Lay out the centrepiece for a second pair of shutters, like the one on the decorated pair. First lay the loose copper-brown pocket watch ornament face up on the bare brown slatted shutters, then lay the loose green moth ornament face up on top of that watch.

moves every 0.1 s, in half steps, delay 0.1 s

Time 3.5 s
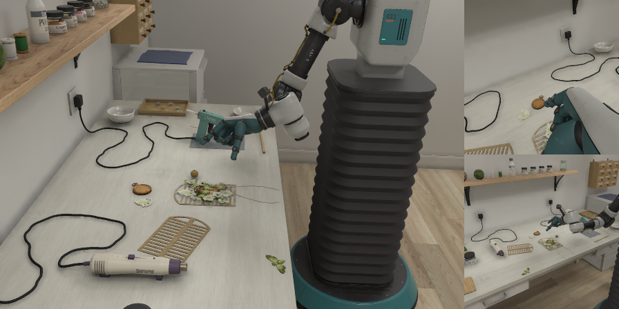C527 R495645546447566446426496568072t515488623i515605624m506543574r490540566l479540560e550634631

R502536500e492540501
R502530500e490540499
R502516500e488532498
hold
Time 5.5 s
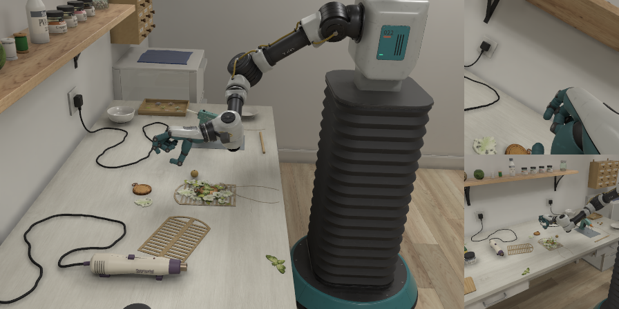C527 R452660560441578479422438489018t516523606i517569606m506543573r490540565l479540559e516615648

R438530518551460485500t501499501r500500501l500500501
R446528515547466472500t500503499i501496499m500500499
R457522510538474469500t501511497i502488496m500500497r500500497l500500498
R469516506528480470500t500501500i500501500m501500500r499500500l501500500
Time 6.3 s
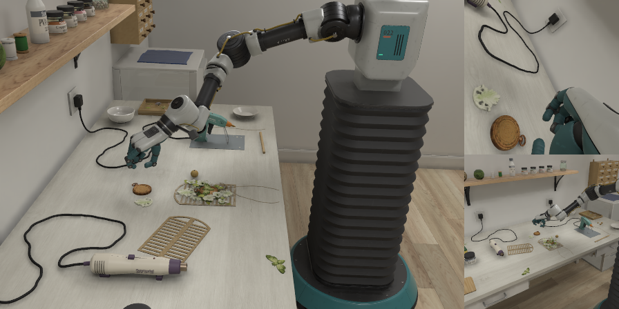C527 R435671565471596503425479437016t517525606i517569608m506543574r490540566l479539560e507596643

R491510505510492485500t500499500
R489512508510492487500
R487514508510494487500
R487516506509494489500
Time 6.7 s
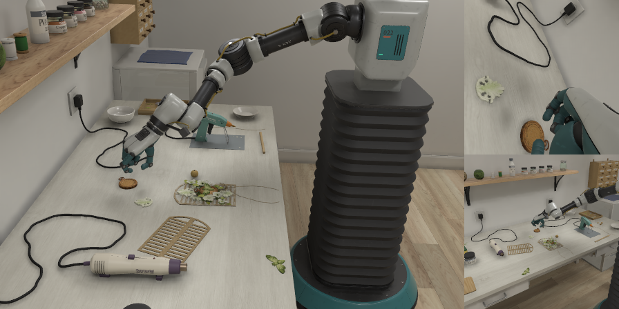C527 R433674566482598509427493432017t517524606i517570608m506543574r490540566l478539560e508602639

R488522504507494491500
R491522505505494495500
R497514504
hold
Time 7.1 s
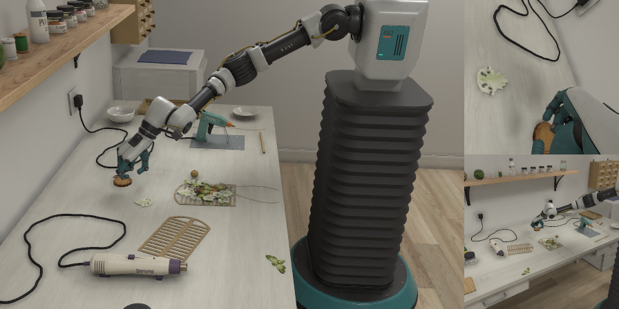C527 R430679567488599512429500430017t517524606i517570608m506543574r490540566l478539560e511609631

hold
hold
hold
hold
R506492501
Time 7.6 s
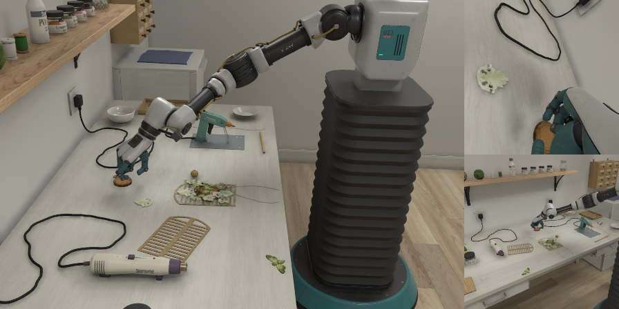C527 R430680567488598512429500429017t517524606i517570608m506543574r490540566l478539560e512610630

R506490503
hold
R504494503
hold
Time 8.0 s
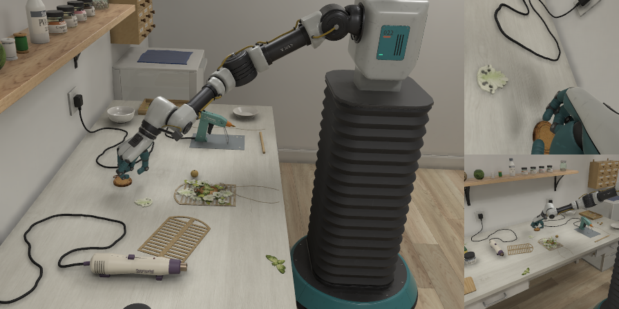C527 R430679567488598512429500429017t517524606i517570608m506543574r490540566l478539560e511609631

hold
R493470509
R478446519500498500500
R459426529500494500500
R449428539500492500500
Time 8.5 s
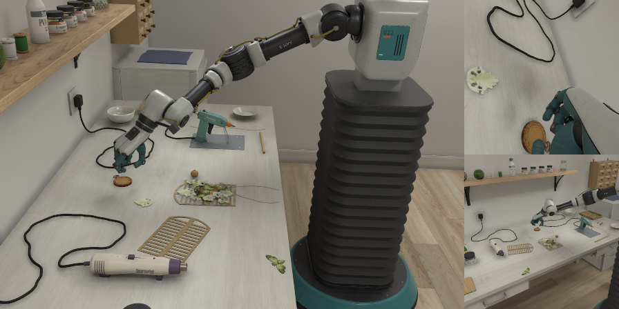C527 R427673569487598512430500429017t517524606i517570608m506543574r490540566l478539560e509605633

R445438540500494500500
R452454535500496500500
R467472524
R482484518
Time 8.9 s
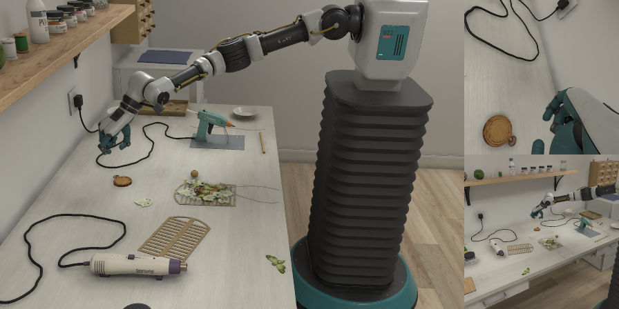C527 R415662576487599511433500426017t517524606i517570608m506543574r490540566l478539560e506597628

R496490513
R501490508
hold
hold
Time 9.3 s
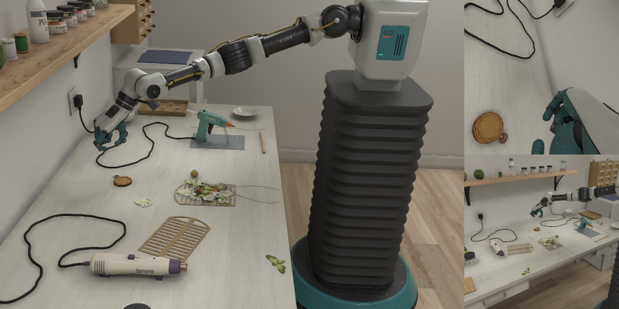C527 R412661578487598512433500426017t517524606i517570608m506543574r490540566l478539560e507598621

R508496503
hold
R508494503
R508494503
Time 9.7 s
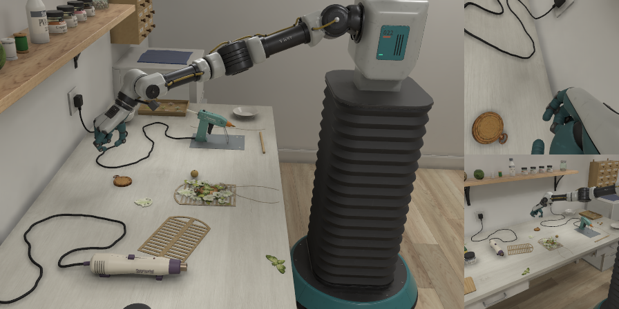C527 R412661578487598512433500426017t517524606i517570608m506543574r490540566l478539560e507598620

R508504503e501508492
R510522503e500526498
R508540503e499540494
R506550503e500548486
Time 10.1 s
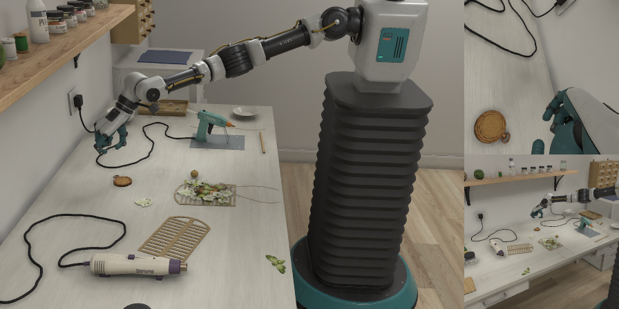C527 R412665578487598512433500426017t517524606i517570608m506543574r490540566l478539560e508600620

R508546503500500500500e499548494
R508534503e497540506
R508526503e494536513
R510528503e494534513
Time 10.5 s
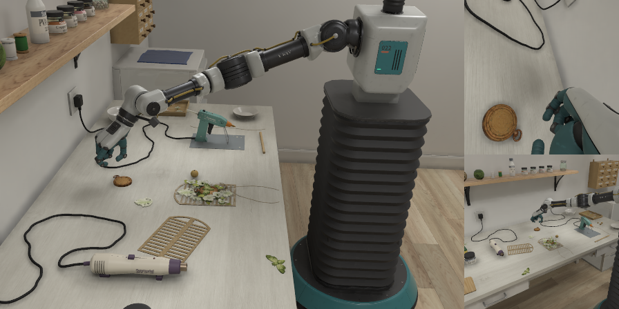C527 R412675578487598512433500426017t517524606i517570608m506543574r490540566l478539560e507609620

R508526503e492530517
Re489514524
hold
hold
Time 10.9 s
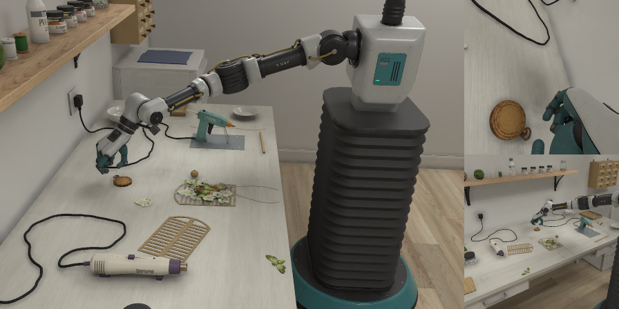C527 R412680578487598512433501426017t517524606i517570608m506543574r490540566l478539560e505614624

R510492503
hold
hold
R511504505500502500500
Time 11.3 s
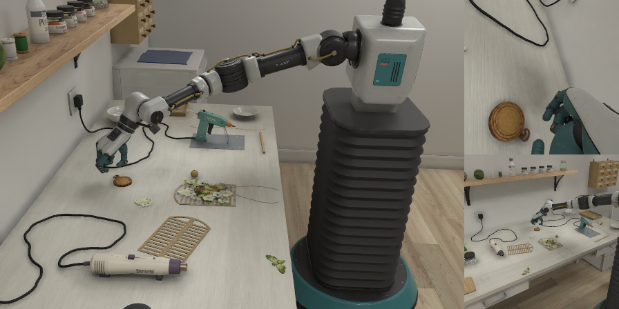C527 R412680578487598512433500426017t517524606i517570608m506543574r490540566l478539560e505613625

R517514504500506500500
R519528506498510500500
R517536506498512500500
R515534504500510500500
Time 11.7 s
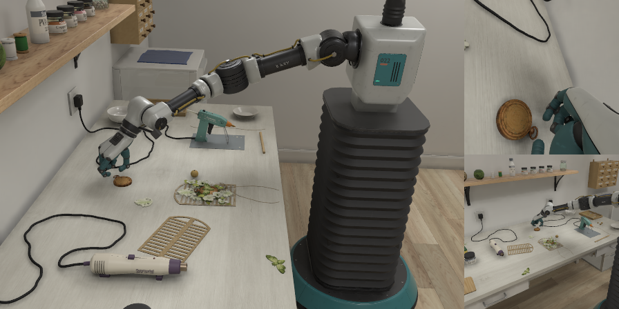C527 R413684578488599512429500429017t517524606i517570608m506543574r490540566l478539560e505614627

R510522501500506500500
R508512501
R510510503
Rt500500501
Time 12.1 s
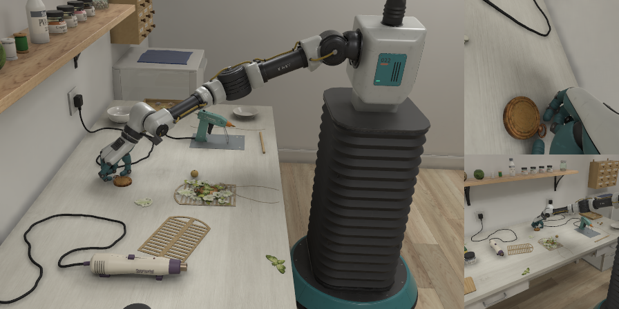C527 R414688578488599512427499432017t517524606i517568606m506543574r490540566l478539560e507619624

hold
Rt501502501i500500502
R510506503t501504501i500497502
R510504503
Rt501504500i501496501
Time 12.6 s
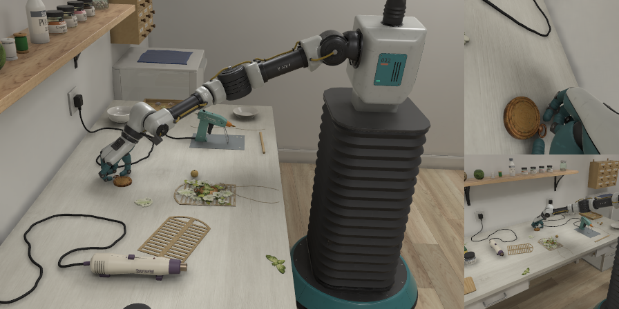C527 R414688578488599512427499432014t517526606i517568607m506543574r490540566l478539560e507619624

Ri500496501
Rt500502500i500496501
R509504505t500497500i500496501
R509504505i500496501
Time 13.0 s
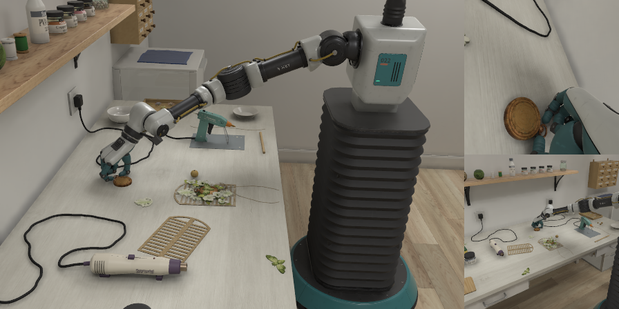C527 R414688578488599512427499432009t517529606i518564607m506543574r490540566l478539560e507619625

Ri500496501
Ri500496501
Rt500501500i500500501r500500499
Rt500505499i500498499m500500498r500500498l501500498
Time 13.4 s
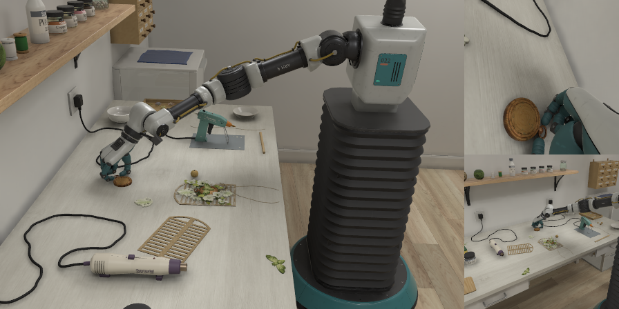C527 R414688578488599512427499432011t517526606i518561607m506543574r490540566l478539560e507619624

Rt501507498i501496498m500500497r500500497l501500497
Rt501506498m500500497r500500497
Ri501495499m500500497r500500497l501500497
Rt500504499m500500497r500500497
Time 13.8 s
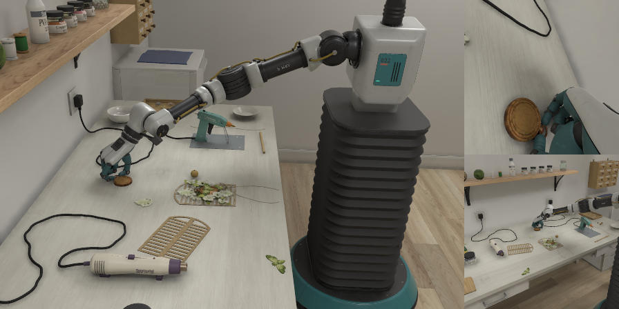C527 R414688578488599512427499432006t518531605i519560606m506543571r490540563l479539557e507619625

Rt500501501i500497501m500500497r500500497l500500498
Rm500500497l500501498
Rm500501498r500501498
Rl500501499
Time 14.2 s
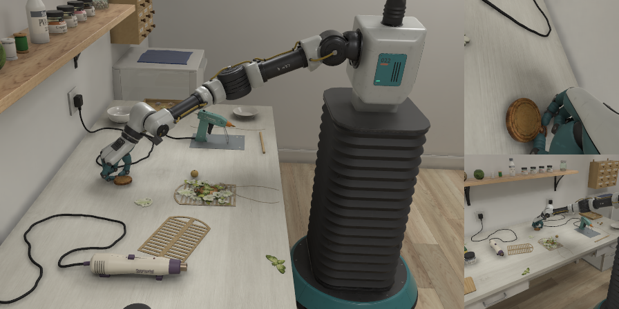C527 R414688578488599512427499432005t518532606i518560607m506543567r490540560l479540554e507619625

hold
hold
R510494503502502500500
R512484500
R517472492500506500500t500502499i501495499m500500501r499501500
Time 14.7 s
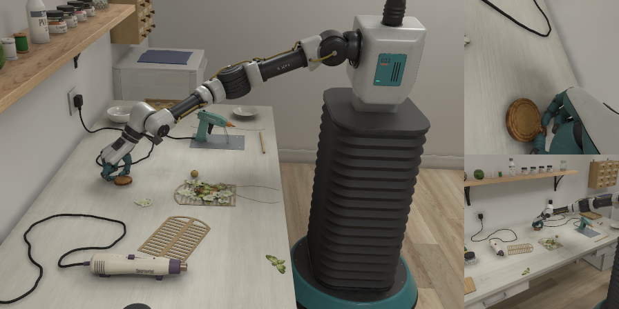C527 R414687578488599513426500432005t518532606i518560607m506544566r491541559l479540553e507619625

R526464481498510498500i501495498
R536462467498514498500m501500500
R543464458498516498500t499502499m500500499
R555468444496522497500t499503498r500501499
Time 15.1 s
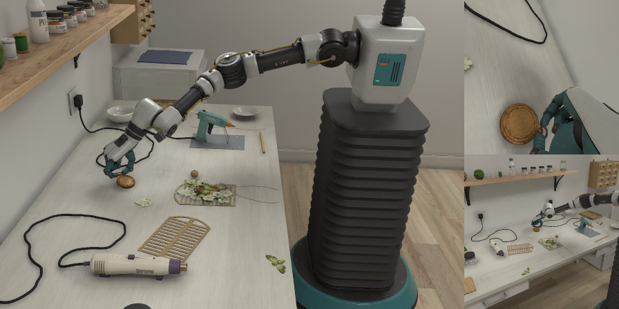C527 R419682572490599513421500438005t518532607i519559607m507544567r490541559l479540554e504611630

R568468431496530497500i501496498
R574472422496534497500t500503498
R574476418494536497500
R577480413494536497500
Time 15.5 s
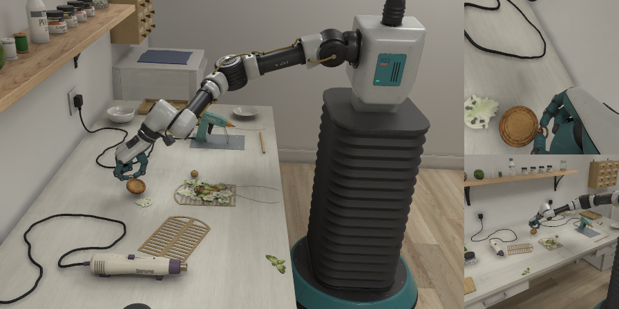C527 R432677558495599511410500456004t517532607i519559607m506544566r490542559l479540553e505612629

R577484411494536497500m500500501r500500501
R579488409494536499500i500496499
R583492407494538499500
R582494405494538499500
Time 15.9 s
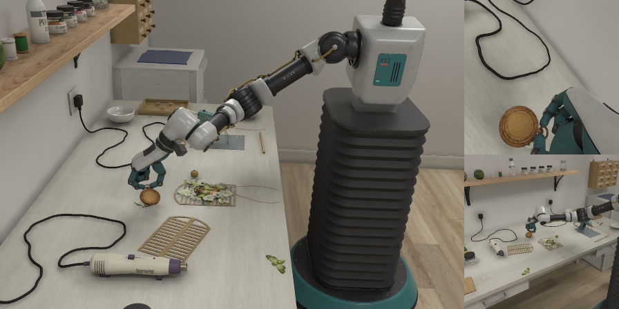C527 R447674539499600507402500480004t517532607i519559607m506544567r490542559l479540553e515632612

R582496405494538499500
R581500407494538501500
R577504411494536501500
R563510427494530503500m500500499r500500499
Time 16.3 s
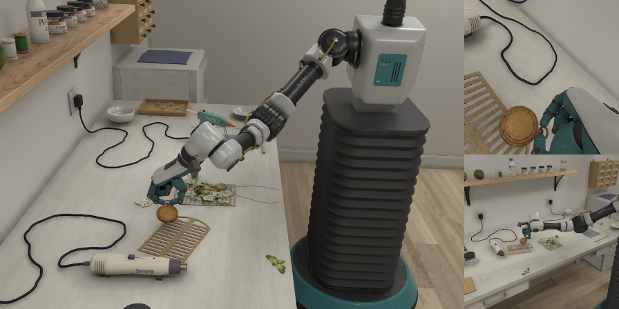C527 R464675519501600502400501507004t517532607i518559608m506544567r490542559l479540554e532637585

R548516447496522503500t500502498i500497499
R529514472498512500500
R513504490498506500500
Rm500500501
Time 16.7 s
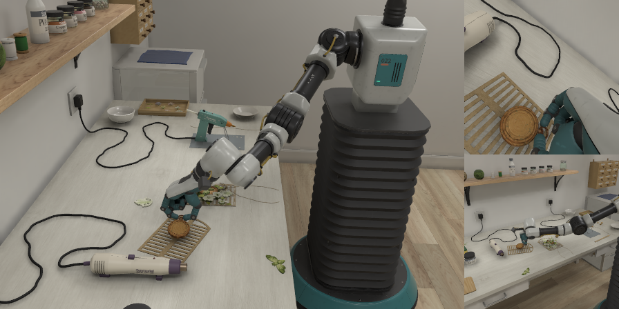C527 R472678508501600500402500521004t517532607i518559608m506544566r490542559l479540553e543632571

hold
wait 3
R501496504
hold
R501496504
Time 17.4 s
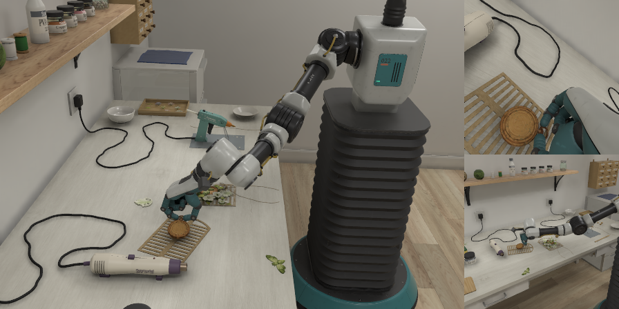C527 R472678508500600500402500521004t517532607i518559608m506544567r490542559l479540553e543632570

hold
hold
R503512504
R503528504
R503536504
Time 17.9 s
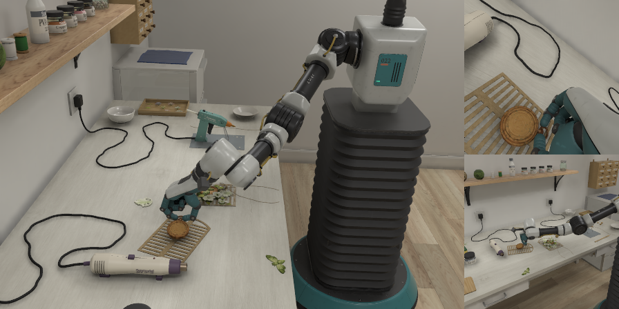C527 R471679509500600500402500521004t517532607i518559608m506544567r490542559l479540553e543631570

R501530504
R503522504
R504514503
R504508503
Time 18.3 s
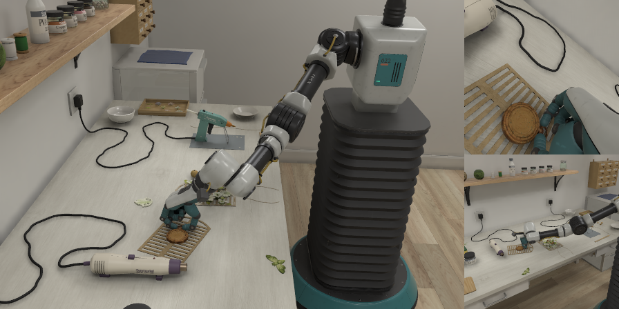C527 R471686509500600500402500521004t517533606i518560608m506544567r490542559l479540553e544631569

Ri501494497m500500499
hold
hold
Ri501497499
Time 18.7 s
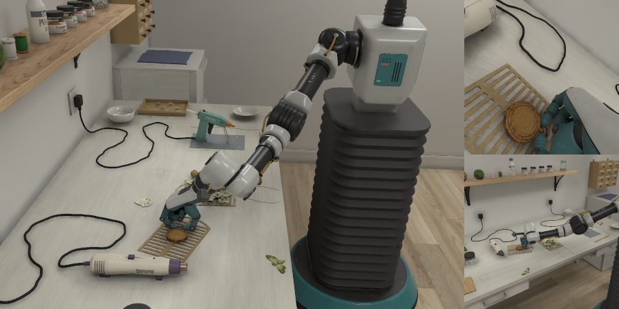C527 R471687509500600499402500521004t517533606i518560608m506544566r490542559l479540553e544630569

Rt501500500i500500501m500500501
R504500503t500498500i499503500
Rt500495500i499505500
R504498503t499489501i498512500m500500502r500500502l500500502
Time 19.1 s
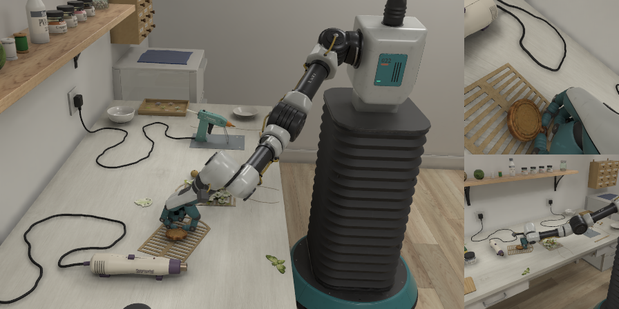C527 R471687509500600499402500521005t517533605i518560608m506544567r490542559l479540553e544630569

R503492504t498483502i498519500m500500504l500499504
R505480505t497483501i497519499m500500505
R506466503498498502500t498486500i499515499m500500505r500500502l501499504
R510450501497496504500t501498499i500501500l500500502
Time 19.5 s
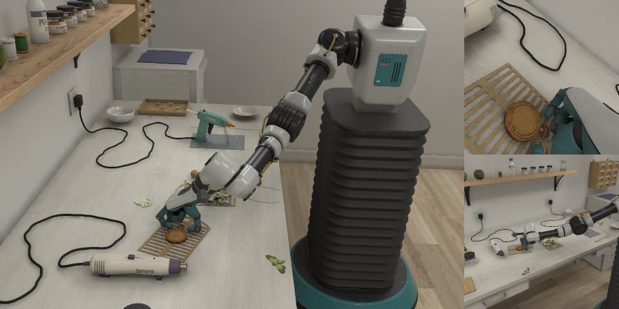C527 R471686509500600500402500521030t515516607i516579607m506544570r490542561l478539557e544631569

R516440500491496509500t502503499i501495501r500500502l500500502
R522440499482494516500t502505499m500500501r500500502l500500501
R528450498473492524500
R534456498464490533500i500499500r500500502
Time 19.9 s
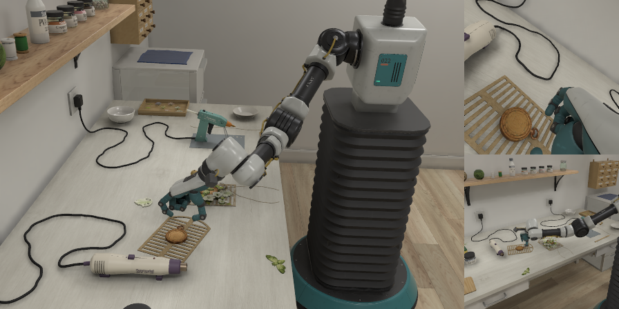C527 R474676508494600493402495518031t516515607i516579607m506544574r490542563l478539559e543639576

R542458495457488540500r500499501
R555462489453482544500r500499501
R568464481455478544500r500499501
R589468470466470537500
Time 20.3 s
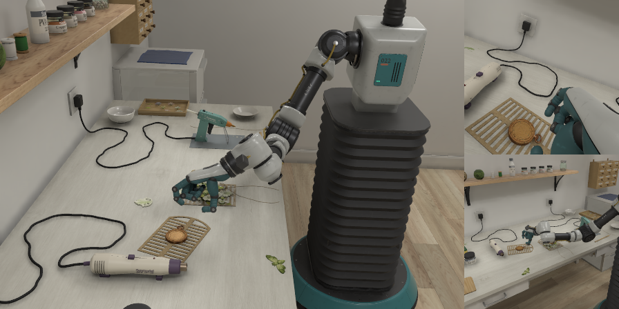C527 R481668505470589465405474514029t516517607i516578608m506544574r490541565l478539559e545653593

R603474458483466526500
R613490453498462516500
R615504451509462507500
R601514455526466495500
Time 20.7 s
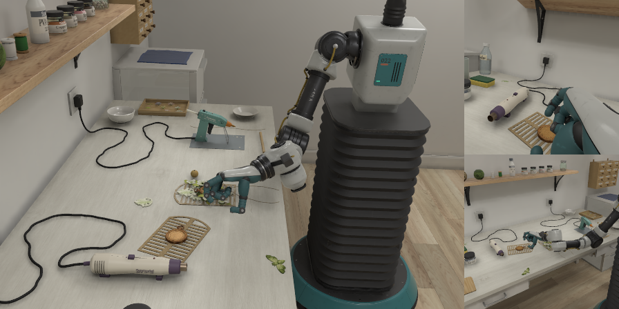C527 R501663497464576445410456498029t516517607i516578608m506544574r490540566l478539559e556662599

R585516457541472487500
R569522461552476479500
R560526466557480476500
R552530469559484476500
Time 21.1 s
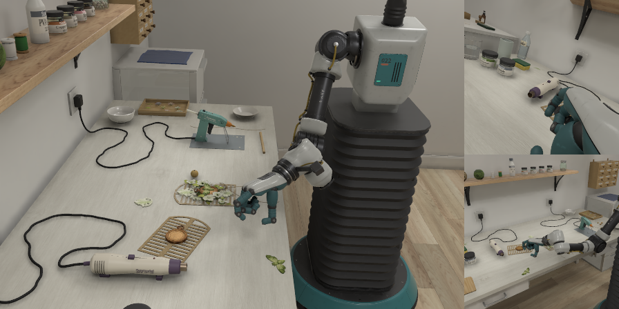C527 R519668488481590460411468469029t516517607i516578608m506544574r490540566l478539559e567660589

R549536471556486479500
R546542478540490483500
R538542485523494491500
R523528493512496496500
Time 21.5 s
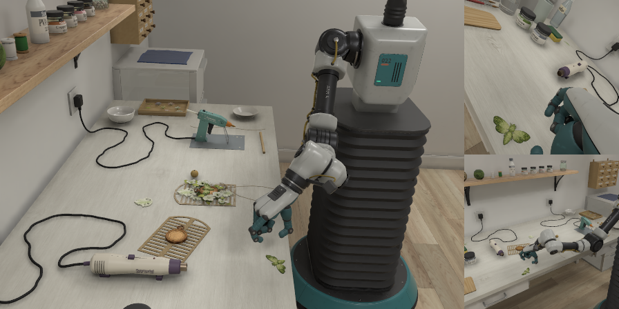C527 R530676483498600495412496453029t516517607i516578608m506544574r490540566l478539559e573650573

R508508499
hold
hold
hold
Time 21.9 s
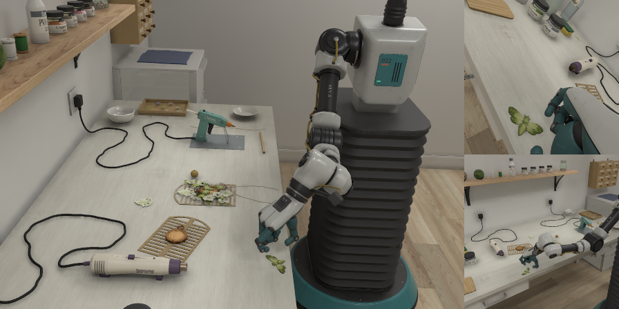C527 R533680482500600500412500452029t516517607i516578608m506544574r490540566l478539559e574648571

R502496500
R502496498
hold
hold
hold
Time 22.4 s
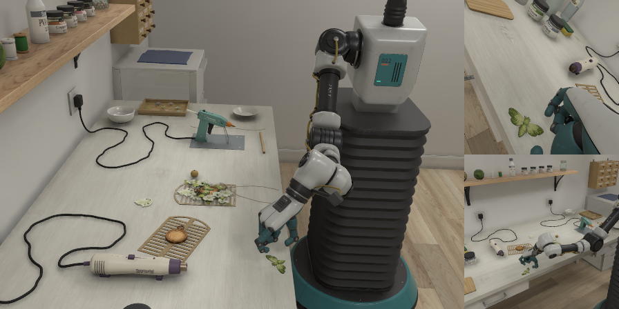C527 R533680482500600500412500452029t516517607i516578608m506544574r490540566l478539559e574648571

R505508491500502500500
R508522481
R508530481
R506528487
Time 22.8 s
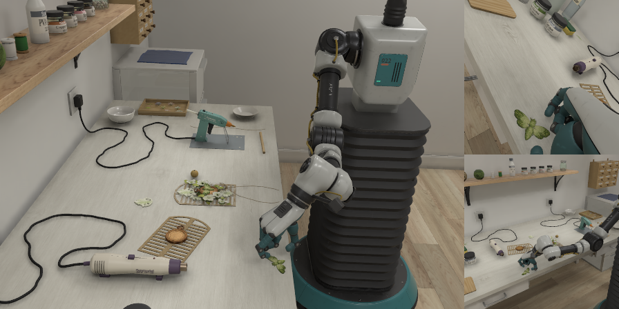C527 R533684479500600500412500452029t516517607i516578608m506544574r490540566l478539559e575646569

R503524496
R502516500498502500500
R500508502
hold
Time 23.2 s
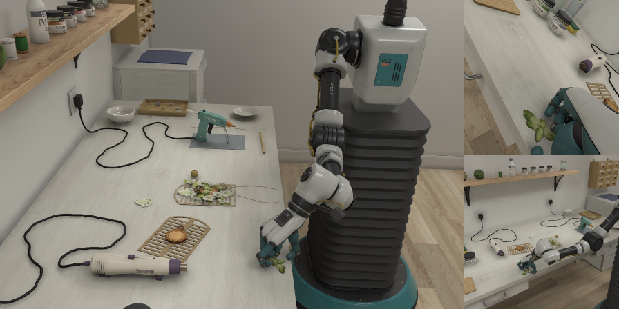C527 R534688478500600499412500453029t516517607i516578607m506544574r490540566l478539559e576645568

hold
R500504502t501505500i500495501
R500502502t501506500
hold
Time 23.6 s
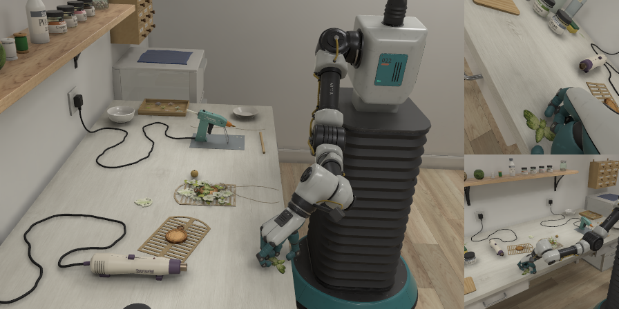C527 R534688477500600499412500453026t516519607i516576607m506544574r490540566l478539559e576645568

Ri501495500
Ri501495500
Ri501495500
Rt500496500i500495500
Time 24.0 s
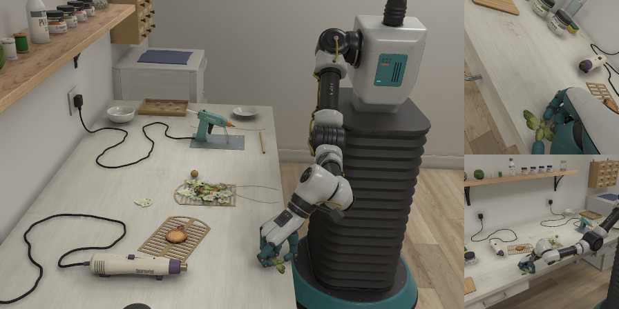C527 R534688477500600499412499453019t516523606i517570607m506544574r490540566l478539559e576645568

Rt500499500i500499500
Rt500503499i500498499m500500497r500500498l501500498
Rr500500497
Rt501505499i501497499m500500497l501500497
